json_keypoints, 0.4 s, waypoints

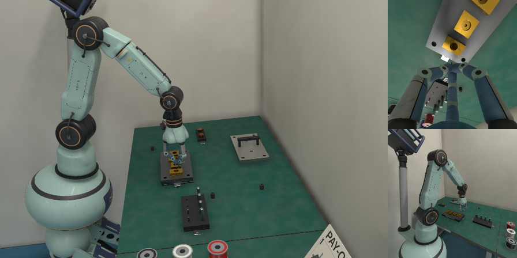R 333 -70 97, -1 0 -100, 100 2 -1, 0, tips 0 -8 146, 6 3 146, -8 4 146. Base. Camera 369 -1341 817, 2 91 -42, 100 -6 -7
{"arm": {"points": [333.8, -69.5, 217.4, 323.1, -70.1, 97.5, 343.1, -69.7, 97.3], "thumb": [0.0, -7.6, 145.8], "index": [6.3, 3.2, 145.5], "middle": [-7.7, 4.3, 145.7]}, "base": [0.0, 0.0, 0.000]}

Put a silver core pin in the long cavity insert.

{"arm": {"points": [321.5, 41.4, 222.6, 310.4, 41.8, 102.7, 330.8, 42.3, 102.6], "thumb": [0.0, 2.0, 140.6], "index": [-6.5, -3.8, 137.7], "middle": [4.4, -2.7, 137.9]}, "base": [-0.2, -0.1, 0.000]}
